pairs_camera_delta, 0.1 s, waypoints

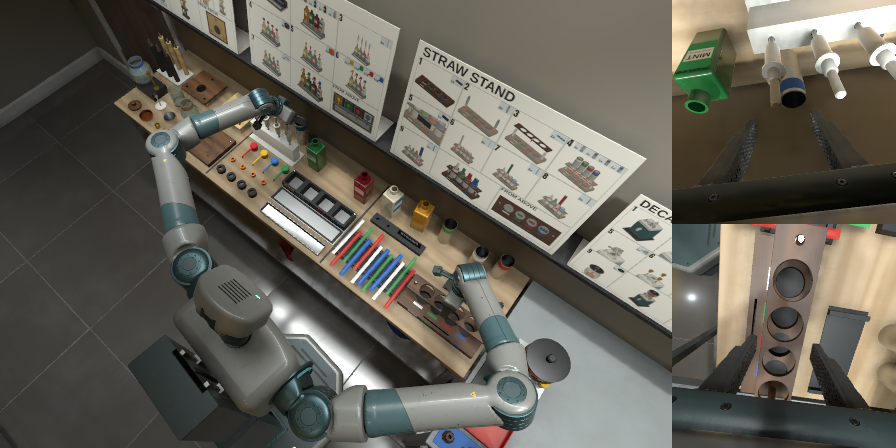R 371 260 1400, 3 46 89, 63 -70 34, 74. L -148 -412 1671, 39 -3 92, -77 -57 30, 74. Base. Camera 1488, -2 -46 -89

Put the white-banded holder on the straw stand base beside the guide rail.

R: position x=+53 y=-92 z=-8 rotation rx=-3.8 ry=+3.5 rz=-35.2 | L: position x=-1 y=+0 z=+0 | base forward=+0 left=+0 turn_left=+0.0
